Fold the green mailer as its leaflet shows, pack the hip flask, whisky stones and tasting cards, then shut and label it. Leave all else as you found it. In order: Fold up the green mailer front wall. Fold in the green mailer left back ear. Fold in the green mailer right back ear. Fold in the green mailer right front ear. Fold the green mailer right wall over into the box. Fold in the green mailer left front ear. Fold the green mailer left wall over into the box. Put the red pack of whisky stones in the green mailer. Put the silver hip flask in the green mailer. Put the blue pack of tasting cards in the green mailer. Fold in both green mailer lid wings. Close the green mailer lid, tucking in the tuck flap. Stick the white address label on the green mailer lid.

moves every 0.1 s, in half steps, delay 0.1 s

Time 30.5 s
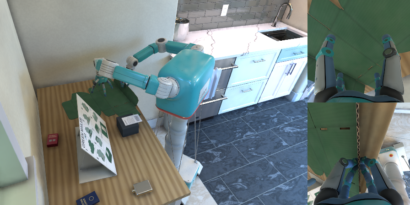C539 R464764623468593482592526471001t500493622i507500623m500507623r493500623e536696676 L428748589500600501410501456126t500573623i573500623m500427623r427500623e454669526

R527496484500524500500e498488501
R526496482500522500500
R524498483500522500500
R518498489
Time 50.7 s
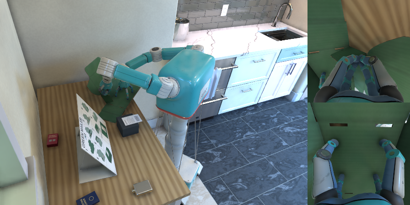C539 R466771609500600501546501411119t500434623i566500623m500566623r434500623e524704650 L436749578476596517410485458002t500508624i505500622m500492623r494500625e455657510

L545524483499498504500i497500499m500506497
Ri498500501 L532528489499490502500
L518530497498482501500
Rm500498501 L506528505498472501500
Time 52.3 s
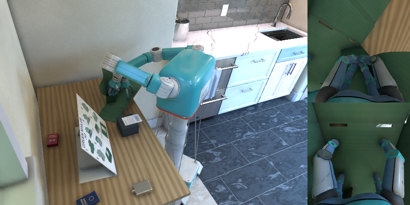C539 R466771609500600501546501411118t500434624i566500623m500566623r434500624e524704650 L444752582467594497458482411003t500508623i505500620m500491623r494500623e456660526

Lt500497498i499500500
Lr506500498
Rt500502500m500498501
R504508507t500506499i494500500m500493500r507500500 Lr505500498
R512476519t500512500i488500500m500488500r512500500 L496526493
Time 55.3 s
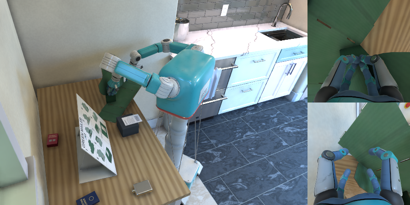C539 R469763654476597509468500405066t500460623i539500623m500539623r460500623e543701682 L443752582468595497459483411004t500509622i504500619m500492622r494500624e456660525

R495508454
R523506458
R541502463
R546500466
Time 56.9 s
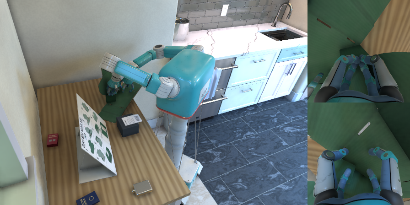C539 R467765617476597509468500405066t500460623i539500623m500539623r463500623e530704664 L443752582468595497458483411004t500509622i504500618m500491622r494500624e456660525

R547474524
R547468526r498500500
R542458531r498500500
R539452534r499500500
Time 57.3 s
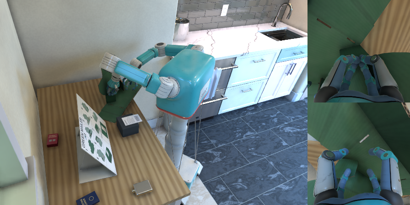C539 R475760622475597509468500405066t500460623i539500623m500539623r461500624e535702672 L443752582468595497459483411004t500509622i504500618m500491622r494500624e456660525

R539448534
R534454530
R518474518
hold
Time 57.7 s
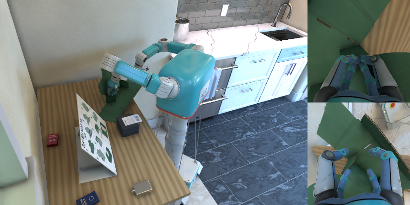C539 R484750629475597509468500405066t500460623i539500623m500539623r460500623e541697681 L443752582468595497459483411004t500509622i504500618m500491622r494500624e456660525

R498498499
hold
hold
hold
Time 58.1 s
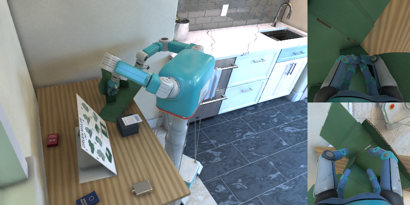C539 R484749629476597508468500405066t500460623i539500623m500539623r460500623e541696682 L443752582468595497459483411004t500509622i504500618m500491622r494500624e456660525

R496500501
R494500502 Lt500496499
Lr506500497
Lm500503499
Lt500495497i499500501m500506498r508500496
R500498500t500499500i502500500m500502500r498500500 Lt500493497i496500500m500509497r511500495
R529494498497500490500t500490500i511500500m500511500r490500500 Lt500492497
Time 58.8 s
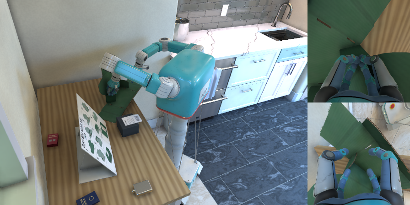C539 R484749629476597508468500405066t500460623i539500623m500539623r460500623e541696682 L443752582468595497459483411003t500508623i504500618m500491622r494500624e456660525

R568490497493500475500t500482500i519500500m500519500r482500500 Li495500500m500510496
R591488497488500466500t500481500i520500500m500520500r480500500e521492521 Lr512500494
R594488495487500462500 Lt500492496i495500500m500510496
R594488495487500462500r493500499 Li494500499m500511496
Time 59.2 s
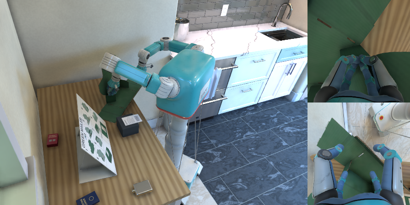C539 R499747629493600502468500405102t500442623i557500624m500557624r443500624e545695686 L443752582468595497459483411003t500508624i503500619m500492623r494500625e456660525

R596490495489500462500t500498500 Lt500491496
R579510498492500471500 Lm500511495
R552540499495500483500
R521566502498500494500
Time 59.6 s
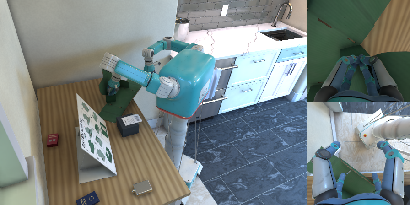C539 R517747627515599495468500405109t500439623i561500624m500561624r439500623e550697689 L443752582468595497458483411002t500508624i503500620m500492624r494500625e456660525

R496580501502500506500 Lt500491496i494500499m500512495r513500494
R476574503504500513500
R464558506504500515500
R455536509504500515500r499500500 Lm500512494
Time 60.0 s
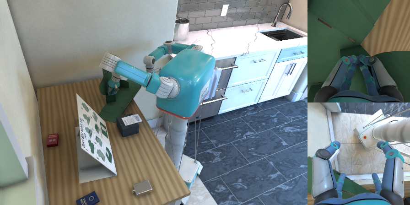C539 R517764628512599496468500405110t500438623i561500624m500561623r439500623e552707689 L443752582468595497458483411002t500508624i503500620m500492624r495500626e456660525

R446518509506500515500 Li494500498r513500493
R444508502506500513500
R443504491503500510500r499500500
R443502477502500506500
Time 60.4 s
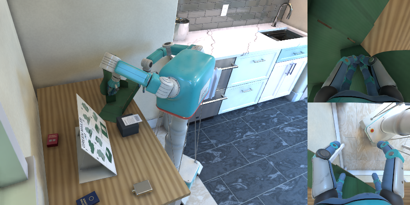C539 R506768629502600500468500405110t500438623i561500624m500561623r439500623e549708685 L443752582468595497459483411002t500508625i503500621m500492624r495500626e456660525

R446500466
R459498452
R475498443
R490498438
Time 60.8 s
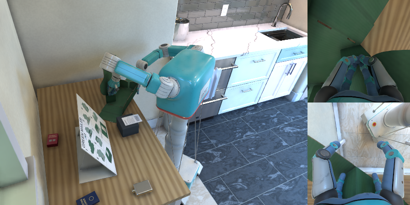C539 R497768623500600500467500405110t500438623i561500624m500561623r439500623e542709679 L443752582468595497459483411002t500508625i503500621m500492624r495500626e456660525

R504498441
R515500444
R521500450
R508494479r501500500
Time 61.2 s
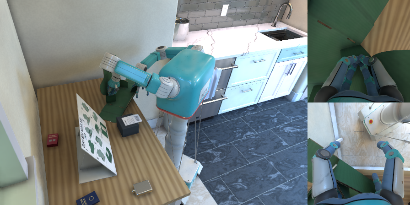C539 R498768609499600500467500405110t500438623i561500624m500561623r437500623e536711669 L443752582468595497459483411002t500508625i503500621m500492624r495500626e456660525

R487490518
R474486547
R476486555r502500500
R487486556
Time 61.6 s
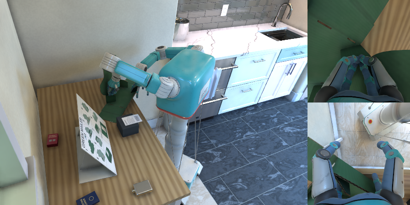C539 R496767612500600500468500405110t500438623i561500624m500562623r437500623e536709672 L443752582468595497459483411002t500508625i503500621m500492624r495500626e456660525

R500486556
R509478554
R515468550
R521450542e526464538
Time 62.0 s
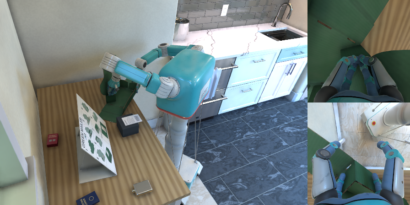C539 R497762625500600500468500405110t500438623i561500624m500562623r439500623e543705682 L443752582468595497459483411002t500508625i503500621m500492624r495500626e456660525

R524434533m500500499
R527444528504496505500
R531472528506490515500
R531504527511488524500
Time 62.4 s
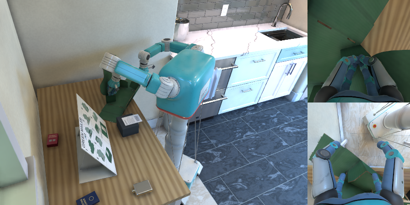C539 R502751632496600502470501405110t500438623i561500624m500561623r439500623e550698689 L443752582468595497459483411002t500508625i503500621m500492624r495500626e456660525

R525528522514486527500m500500501
R522540517514484527500
R522544517512484528500
R520542517513484530500
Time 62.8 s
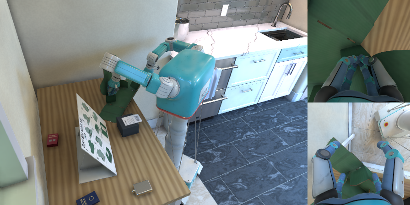C539 R508757637475596510480505402110t500438623i561500624m500562623r439500623e559702694 L443752582468595497459483411002t500508625i503500621m500492624r495500626e456660525

R520542517513484530500
R520542517515484529500
R522542519515484529500
R520542519513484530500
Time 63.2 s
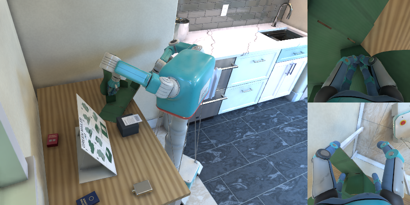C539 R512767641454587515490512401110t500438623i561500624m500562624r439500623e569709698 L443752582468595497459483411002t500508625i503500621m500492624r495500626e456660525

R520542519513484530500
R520542517513486530500
R518540518515486529500
R512528513510488520500
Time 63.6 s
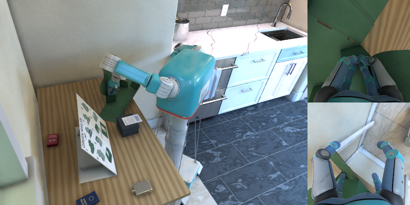C539 R517776645435574516498520402110t500438623i561500624m500562624r439500623e582716699 L443752582468595497459483411002t500508625i503500621m500492624r495500626e456660525

R504510505
R498500501
hold
Rt500498500i502500500m500502500r498500500
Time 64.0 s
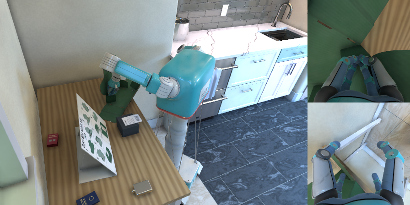C539 R518778646429569516501523403110t500438623i561500624m500562624r439500623e585717699 L443752582468595497459483411002t500508625i503500621m500492624r495500626e456660525

R491514505502500506500t500492500i508500500m500508500r492500500
R482536509504498513500 L494520493
R478550511505498517500e509534487 L492520494
R476552511503496518500
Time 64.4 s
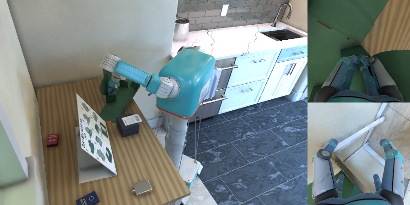C539 R515785648424563516500526403125t500431623i569500623m500569623r431500623e586722698 L443752582468595497458483411002t500508625i503500621m500492624r495500626e456660525

R472544512503496516500
R468534513503498512500
R464520511502500508500
R462508511502500506500
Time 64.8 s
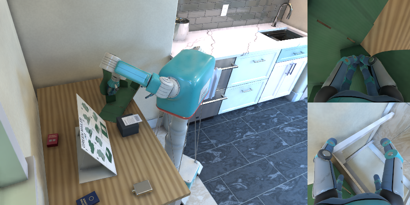C539 R510792650418556516500528404126t500430623i570500623m500570623r430500623e587726695 L443752582468595497459483411002t500508625i502500621m500492624r495500626e456660525

R467494509499500502500
R477482507496498501500
R486470502494496502500
R494464500494496502500
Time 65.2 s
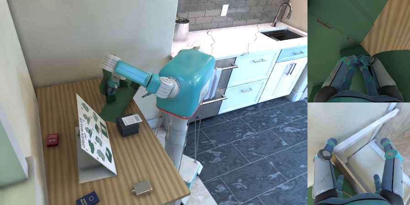C539 R504791652417554514500526403126t500430623i569500623m500570623r431500623e584726695 L443752582468595497459483411002t500508625i502500621m500492624r495500626e456660525

R497458497491496498500r499500500e499464519
R500456492488494493500e495456520
R499454488485492490500e494450521
R499454484484492488500r497500499
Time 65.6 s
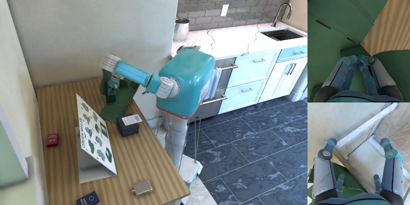C539 R504782651418557507504518402126t500430623i569500623m500570623r432500624e584719699 L443752582468595497459483411002t500508625i502500621m500492624r495500626e456660525

R498454480485492484500r496500499
R498454478484492482500
R499454475484492480500r496500499
R498456471485492477500r496500499
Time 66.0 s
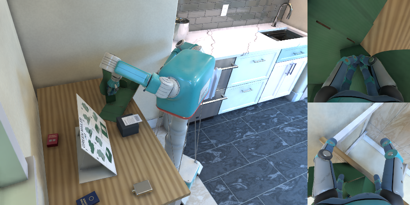C539 R504773646425566495511506401126t500430623i569500623m500570623r431500624e581708702 L443752582468595497459483411002t500508625i502500621m500492624r495500626e456660525

R495458470486492475500r496500498
R492460467486492475500
R488460466488494474500
R486464467494496473500
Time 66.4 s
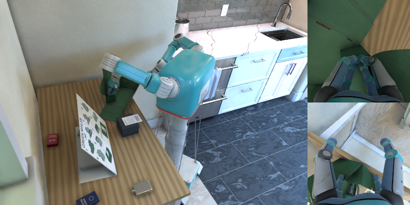C539 R503763639441579483516491402126t500430623i569500623m500570623r430500623e571691702 L443752582468595497459483411002t500508625i502500621m500492624r495500626e456660525

R485468469505502476500
R483472472519510480500e417454458
R484478473528514483500e413466450
R483478476532514482500e412470440
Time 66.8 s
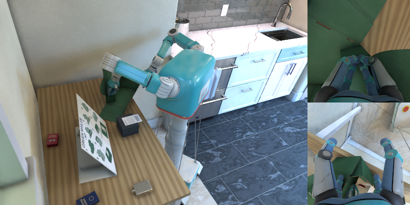C539 R500758633453588495510500400126t500430623i569500623m500570623r429500623e555681694 L443752582468595497459483411002t500508625i502500621m500492624r495500626e456660525

R487484483523510487500e439480455
Re473490479
Rr499500500
hold
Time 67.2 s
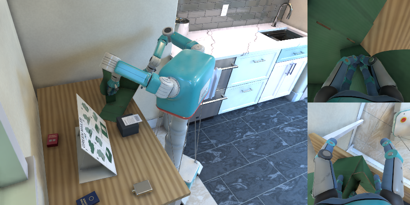C539 R499756631458590506505510401126t500430623i569500623m500570623r429500623e547678688 L443752582468595497459483411002t500508625i502500621m500492624r495500626e456660525

hold
hold
R493500498501502502500t500506500i495500500m500495500r506500500
R489498497501504504500t500512500i489500500m500489500r513500500
R489498497500506506500t500511500i489500500m500489500r512500500
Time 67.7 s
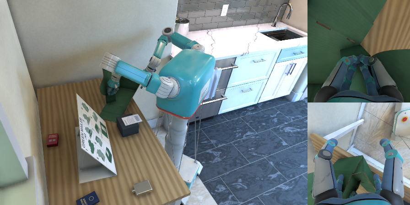C539 R498756631456590507504510401115t500436623i564500624m500564624r435500623e547679688 L443752582468595497459483411002t500508625i502500621m500492624r495500626e456660525

R489498497500504506500t500508500i490500499m500490499r512500500
R489498497500504506500t500505500i490500499m500490499r511500500
R489498499502504506500t500504500i496500500m500496500r505500500
R489498499502506506500t500505500i495500500m500495500r505500500
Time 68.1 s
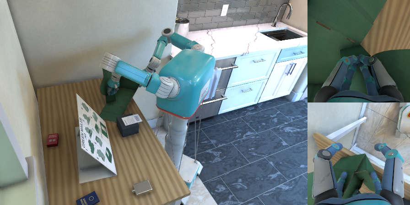C539 R496755631452587509500510401095t500445624i553500623m500553623r448500623e546680687 L443752582468595497459483411002t500508625i502500621m500492624r495500626e456660525

R489498497500506506500t500501500i495500500m500495500r505500500
R487498498500504506500t500508500i479500498m500478498r520500498
R487498500500504506500t500521498i464500492m500463492r535500492
R489498499500506506500t500526496i465500491m500464491r534500491
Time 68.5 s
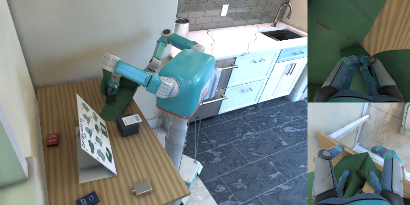C539 R494755630448585511496510401067t500455623i534500621m500536622r466500621e545682687 L443752582468595497459483411002t500508625i502500621m500492624r495500626e456660525

R489498497502504506500t500495500i515500502m500516502r483500502
R487498498502502506500i528500505m500532505r466500505
R487498498502498506500m500539503r459500503
R483498499502484506500m500526498r472500497
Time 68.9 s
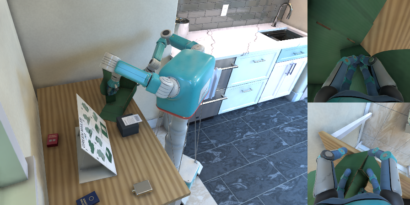C539 R492755630445583512493510401077t500454623i542500623m500544624r455500624e544683686 L443752582468595497459483411002t500508625i502500621m500492624r495500626e456660525

R482498501501470504500m500516497r482500497
R482496501501462502500m500502500r490500498
R482498497502460499500m500491501r496500499
R482500495499460496500m500488502r500500499
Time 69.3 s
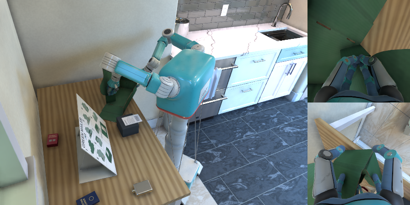C539 R488755630442581499517512402095t500450623i549500623m500559622r438500622e548680689 L443752582468595497459483411002t500508625i502500621m500492624r495500626e456660525

R480502495496460493500m500491501r502500500
R480506495495462489500m500492501r503500501e501464498
R482508495496462487500m500492500r505500501e489456484
R481512493496464485500r506500501
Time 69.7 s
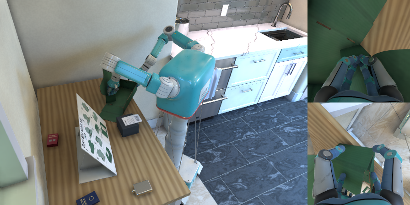C539 R486755630448584483541507409090t500450623i549500623m500553623r441500622e550676690 L443752582468595497459483411002t500508625i502500621m500492624r495500626e456660525

R481514493494468481500m500493500r507500501
R484516496493478477500m500494500r508500501
R487518498495488474500m500494500r508500501
R491518498497498468500r507500501e473516479
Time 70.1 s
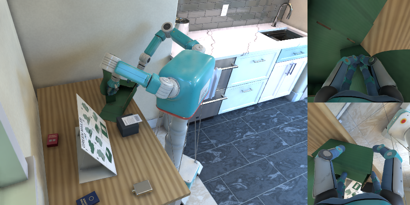C539 R483758628465589470559496419086t500450623i550500623m500550623r447500622e545667684 L443752582468595497459483411002t500508625i502500621m500492624r495500626e456660525

R495516497500506463500r506500501
R498506499499508461500
R500500500498506459500m500497501 Lt500490495i493500497m500513493r514500492
R500494500496502457500m500498501r505500501 Lt500491495i494500498m500512494r513500493
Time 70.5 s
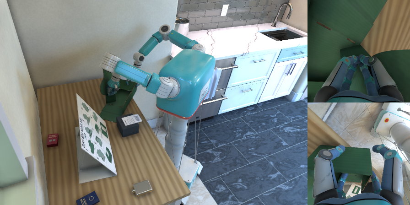C539 R483760628487594468554480418084t500450623i550500623m500548623r449500623e540671681 L443752582468595497459483411002t500508625i502500620m500492624r494500626e456660525

R499492498496500457500
R498490501496500457500m500498500r506500501 Lt500490494i493500497m500514492r514500491
R498490501496500457500
R500488500496500457500m500498500r507500501 Lt500491495i494500498m500512494r513500493
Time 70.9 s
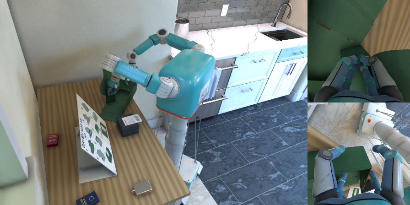C539 R483757628517592464544461419085t500450623i550500623m500548624r449500623e534679674 L443752582468595497459483411003t500508624i502500620m500492624r494500625e456660525

R502490501497500459500m500499500r507500500e468526453
R502496501499500473500m500502500r507500500
R502500501r507500500
Rr507500500
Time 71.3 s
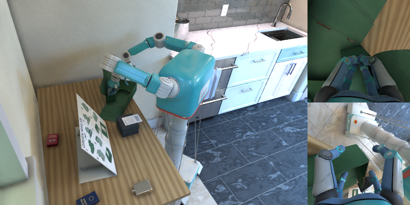C539 R483756627532587462537452420084t500450623i550500623m500548624r450500623e530682668 L443752582468595497459483411003t500508624i502500620m500492625r494500626e456660525

hold
Rt500504500i496500500m500497500
R501504502t500512500i488500500m500489500r512500500
R498504501503500497500i488500500
R496506499504500499500t500511500i488500500m500488500
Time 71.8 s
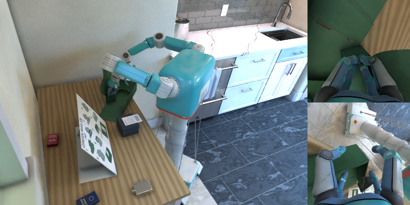C539 R483756627532587462537452420073t500457624i543500623m500543624r452500624e529683667 L443752582468595497459483411003t500508624i502500620m500492625r494500626e456660525

R496506499504500499500t500511499i488500500m500488499r511500499
R496506501504500499500t500506500i495500500m500494500r512500500
R496506501506500498500t500505500i495500500m500494500r512500500
R496506501506500500500i497500500m500497500r512500500
